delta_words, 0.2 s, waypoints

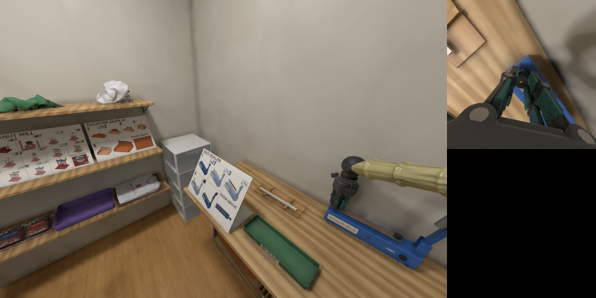R 582 581 568, 3 100 3, 98 -3 -22, 21. Camera 688, 0 43 90, 100 0 0

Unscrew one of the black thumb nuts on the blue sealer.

R left 1 up 1 tipnear 2 ccw 26 tipright 1 close 10
